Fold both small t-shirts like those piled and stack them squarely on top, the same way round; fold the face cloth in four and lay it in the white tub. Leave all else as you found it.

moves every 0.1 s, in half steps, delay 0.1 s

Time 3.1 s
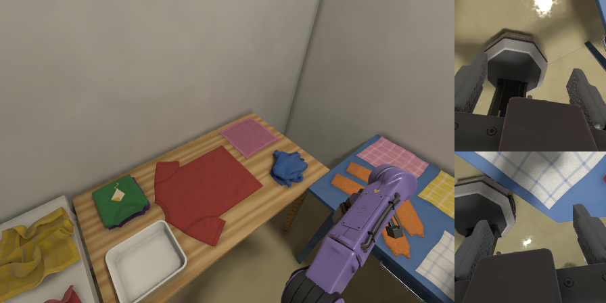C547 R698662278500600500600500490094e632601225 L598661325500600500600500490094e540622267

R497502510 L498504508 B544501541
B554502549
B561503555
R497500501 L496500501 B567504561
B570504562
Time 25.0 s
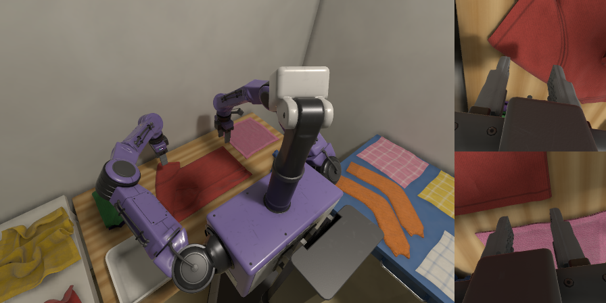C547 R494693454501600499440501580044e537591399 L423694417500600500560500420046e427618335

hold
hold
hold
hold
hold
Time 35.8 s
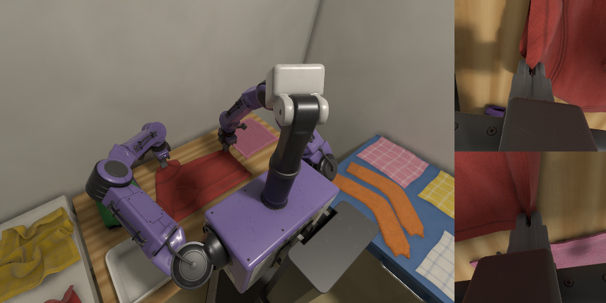C547 R499707446491599512440485578004e537589396 L427697410496600506560507421005e424614329

R510482488514500510500 L536452452505500504500
R510484486514500510500 L538458451505500504500
R513488485514500510500 L542464446505500504500
R512490483512500510500 L542470444505500504500e497462449
R513492485512500508500 L543480442505500504500e496468451
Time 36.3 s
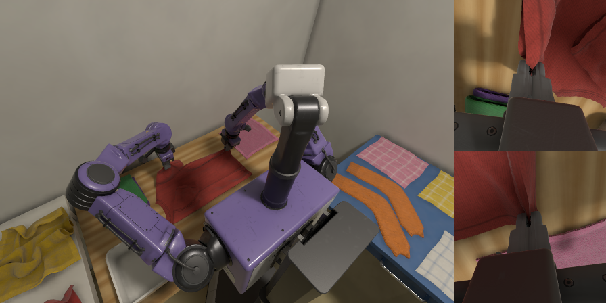C547 R501704444484597521441474577004e540585392 L434689401493599509560512421005e423605320

R513496485512500508500 L542492444505500504500e497474455
R513502485512500508500 L542508444506500506500e499476462
R511506485514500510500 L543524442506500506500
R511510485515500513500 L545536443508500507500
R511512485515500513500 L544544445508500507500
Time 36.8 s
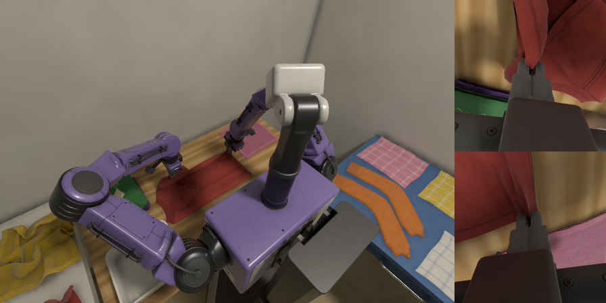C547 R503704441477593530444462574004e543581390 L444690388489598515560519422005e423598310

R513514485515500513500 L541546450510500507500
R511514485515500511500 L538548451510500507500e509490499
R510518486515500511500 L535550454510500507500e509494505
R510518486515500511500 L535554454510500507500e510496516
R510520488514500510500 L532556458510500507500e513498527
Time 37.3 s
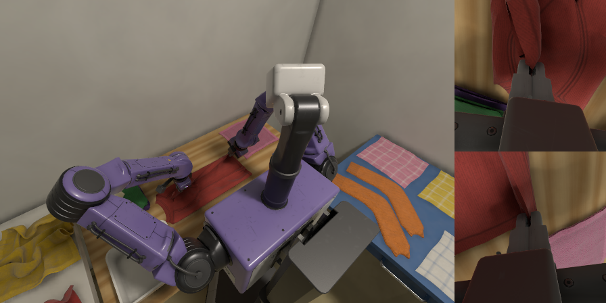C547 R506707438470587539447451569004e544582391 L451699379484596521558527423005e425596309

R509518490512500510500 L529556461508500507500e511502533
R507518492510500507500 L524548470506500506500e509506532
R504514493 L518538476505500504500
R502508494505500504500 L510522486
hold
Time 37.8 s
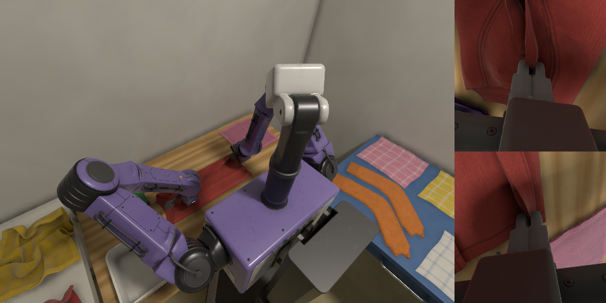C547 R507711436466582545450443565004e542585395 L457709372480594527557534425005e427597316

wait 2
L500500500
hold
R500500500
R500500500498500499514 L500500500498500499513
R502500501497500497500 L503500499495500496500
R503500499493500496500 L503500497492500493500
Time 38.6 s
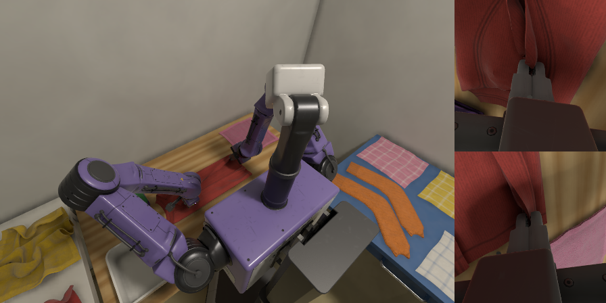C547 R507711436465582546450443565009e542585395 L457710372480594527557534425007e427597316

R503500497492500493500 L504500495488500490500
R504502493488500492500 L504502493485500489500
R504502493486500490500 L507502492483500488500
R507502490485500487500 L509502490481500486500
R510502486483500486500 L512502487481500486500
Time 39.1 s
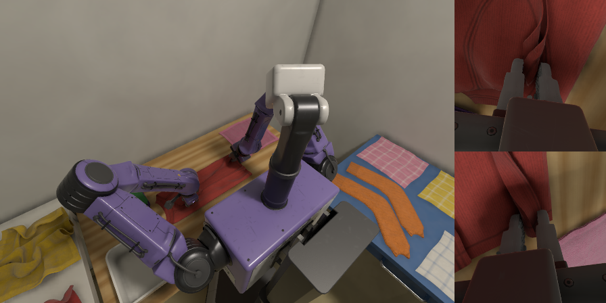C547 R508711435470587539448450569018e543584394 L458710370486598517559522422018e426598315

R515502479480500483500 L515502479482500484500
R520502475474500482500 L521504473483500486500
R523504472473500479500 L522504469485500487500
R524504470471500479500 L524504470486500490500
R521504473473500479500 L521504473488500490500
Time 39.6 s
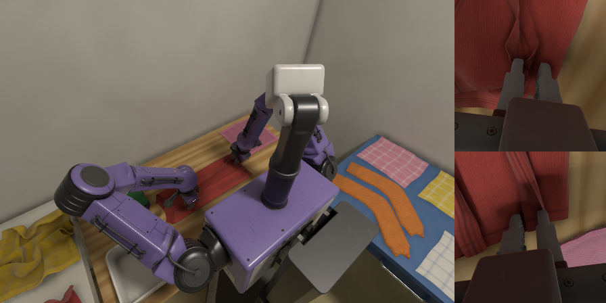C547 R511712430481595525442469576018e543582391 L461711366496600505561507421018e424600314

R517502478476500482500 L517504478492500493500
R510496486479502485505 L512498487493498496505
R508488496483508486500 L510488495496494499500
R501472509486514490504e492496479 L510470503498486499504
R501454517488524492500 L512452508500478500500
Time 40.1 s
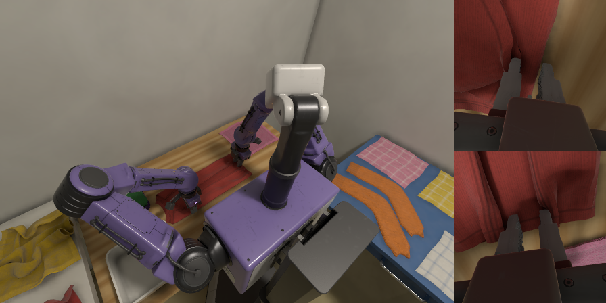C547 R514711427493599509442488580026e542582389 L464710362500600500562500422027e424600314

R499438525490532493505 L515434513500468500504e519466479
R497428529489538495500 L518422516500462500500e524460476
R498424533491540495504 L521416519500460500505e527458475
R496424532492540498500e518484483 L519418519500460500500e530458476
R497430529492536498504e522486490 L518426516500464500504e529464480
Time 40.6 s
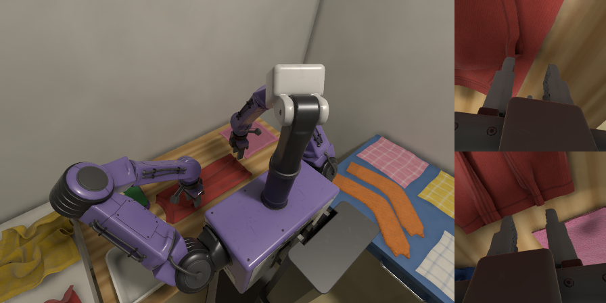C547 R514698432499600503462497592036e543579383 L468696365500600500579500438036e429592309

R497440524494530498500e520488496 L514436515500470500500
R499458518496522499500 L512454510500478500500
R498476512
hold
hold
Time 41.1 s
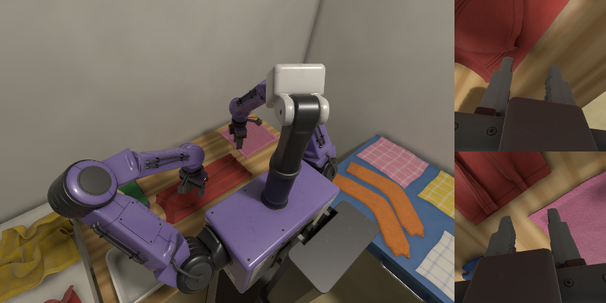C547 R514688437500600500479500598040e546577382 L470685368500600500588501453040e433587306

L500500500
hold
B500500501
B500500510
B500500523
B500500533
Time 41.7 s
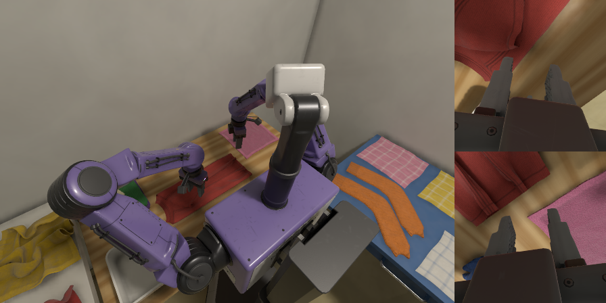C547 R511688436499600500476500597040e544577382 L469685366499600500590501456040e433587304

B500500528
hold
hold
hold
Le490510499 B500500500
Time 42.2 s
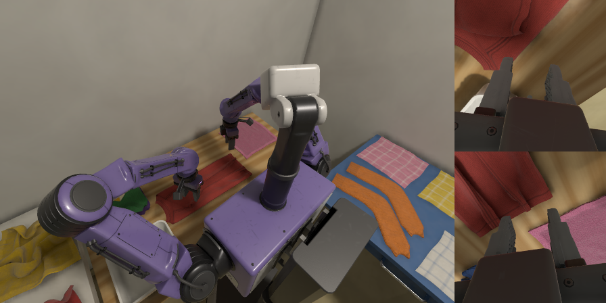C547 R504688434500600500472500596040e540578383 L466685362500600500592500460040e433587298

Le465534498
L499500497e440560496
R498500499 Le428580497
Le427590498
Le435594501
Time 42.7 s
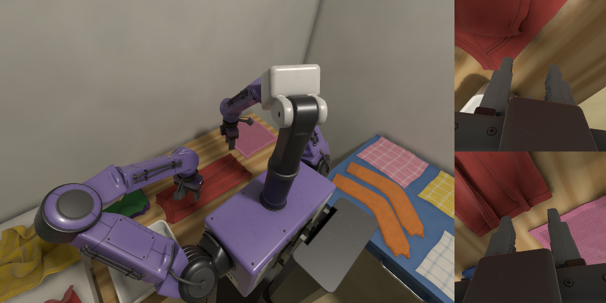C547 R504688434500600500471500596040e540578383 L466685362500600500592500460040e423599298

Le443596503
Le452598506
Le458598506
Le466598508
Le472598508
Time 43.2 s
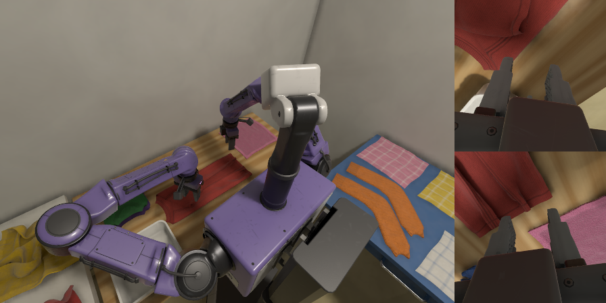C547 R504688434500600500471500596040e540578383 L466685362500600500592500460040e413618299

Le478600510
Le484598510
Le492592512
R499500504500496500500 L507502504500494500500e499570518
R498500508500488500500 L515502511500488500500e504538526
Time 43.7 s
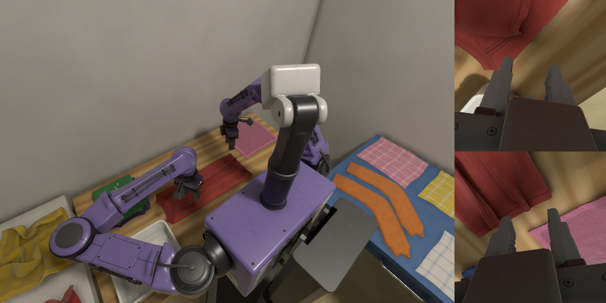C547 R504688434500600500471500596040e540578383 L466685362500600500592500461040e410634300

R497500516500482500500 L526504518500480500500e510506536
R496504520500476500500 L533506523500476500500e512492541
R495506524500474500500 L540508527500472500500e516486549
R493506523500470500500 L543506530500470500500e518486551
R494506521500468500500 L547508531500468500500e522490557
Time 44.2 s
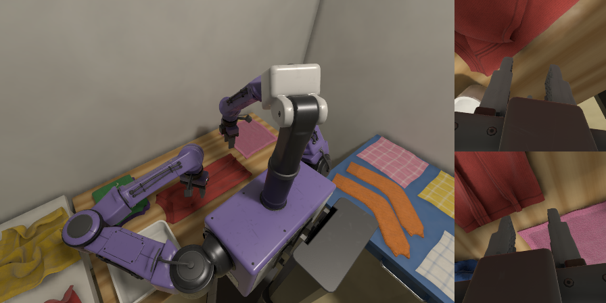C547 R503689438500600500458500591040e541578386 L472686366499600500597501475040e411638307

R494506521500464500500 L550508534500466500500
R495508517500462500500 L553510537500466500500
R496508513500460500500 L555512540500466500500
R497510510502458501500 L555512540500466500500e536490561
R499510504502458501500 L557512540502464501500e535492557
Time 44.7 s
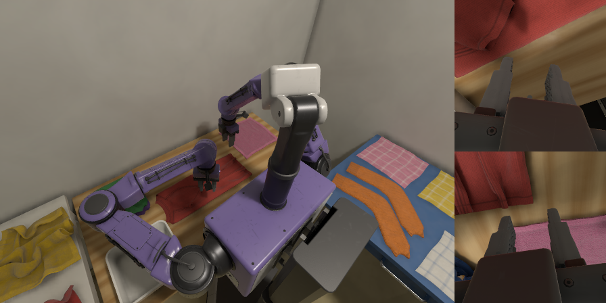C547 R502690441500600500436500577040e542580392 L482688374499600499600501499040e417635320

R499510502500456500500 L557512539503464499500e539496556
R500512500500456500500 L557514540503464499500e542494555
R500512500500454500500 L557514540501466498500e544494553
R501516498500452500500 L554514542500466500500e547492552
R501518498500452500500 L553516539500468500500e546494548
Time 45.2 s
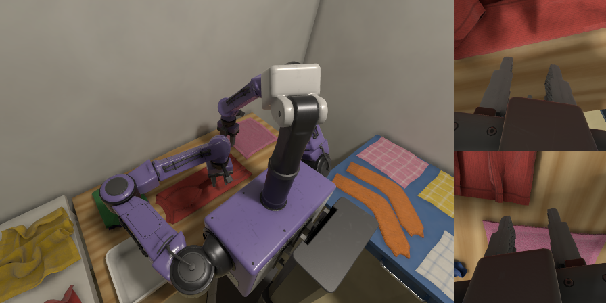C547 R502693442500600500413500550040e545581397 L495692383500600499596501526040e428633334

R501518496500452500500 L551516539502468501500e545494543
R499520497500452500500 L552516541503470499500e551500545
R499520496500450500500 L553518546503472499500e552504543
R501520498500452500500 L554520548501474498500e554506542
R501520496499452502500 L554522550500476500500e557510540
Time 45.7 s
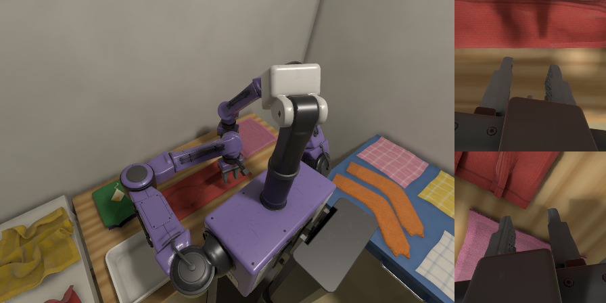C547 R502696441500600500402500520040e546582401 L505695391499600500589501545040e436632342

R501520496499454502500 L554524550500478500500
R501520496500454500500 L552524549500480500500
R501520496500456500500 L549524546503484499500
R501520496500456500500 L543524543503488499500e551520526
R501520496500458500500 L536524538503492499500e544530522
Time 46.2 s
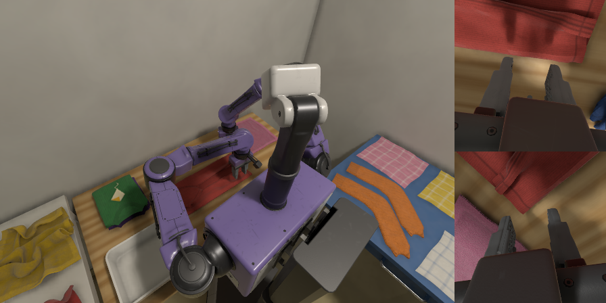C547 R502701441500600499401500484040e549585407 L517700402500600499581501558040e451635351

R501520496502460501500 L530524532e536536518
R502522494500462500500 L526522525500496500500e533530514
R502522494500464500500 L521522521
R502520494500466500500 L518522516
R504520495500470500500 L516524515
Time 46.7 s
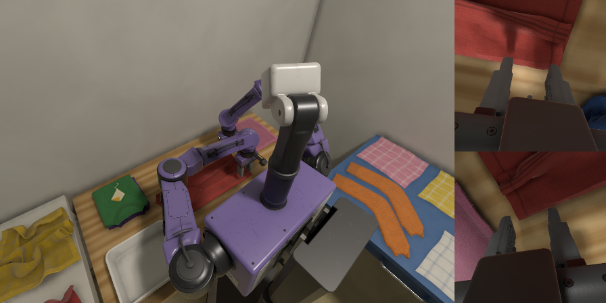C547 R502705440500600500408500460040e550587411 L522705407500600499580501561040e457640354

R504520495500472500500 L515522513
R502518494500476500500 L511520512
R502516494500478500500 L510518509
R502512494500482500500 L506514506
R501508496500486500500 L505510506
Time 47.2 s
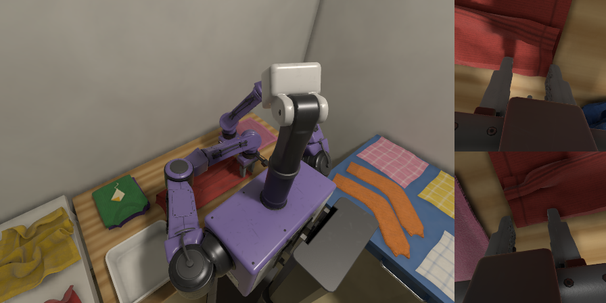C547 R503709439500600500419500442040e550589414 L524709409500600499580501561040e462643355

hold
hold
hold
R501506498 L498504499
R500510494502502501500 L496510499
R500516492 L494516498
